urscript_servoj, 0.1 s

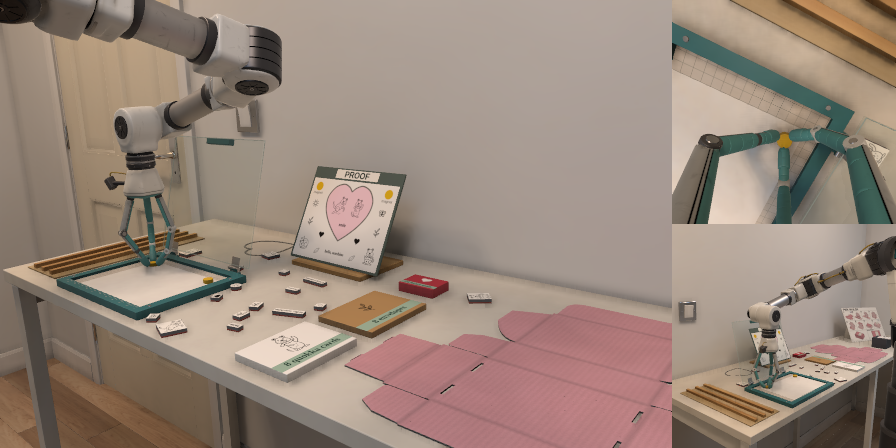R joints 59 58 -83 97 -110 73 -85, 452 -265 22, 0 0 -100, 60 -80 0, 15, tips 0 -13 199, 12 7 199, -13 7 199. Torso joints 498. Base. Camera -866 -535 394, 97 -10 -23, -11 -99 -4
servoj([1.0260, 1.0066, -1.4474, 1.7002, -1.9178, 1.2741, -1.4890])
rq_move(233)
set_thumb([0.000, -0.013, 0.199])
set_index([0.012, 0.007, 0.199])
set_middle([-0.013, 0.007, 0.199])
set_torso([0.498])
set_base([0.000, 0.000, 0.0000])

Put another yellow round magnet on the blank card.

rq_move(255)
set_thumb([0.000, -0.010, 0.198])
set_index([0.009, 0.005, 0.198])
set_middle([-0.009, 0.005, 0.198])
set_base([0.000, 0.000, 0.0002])
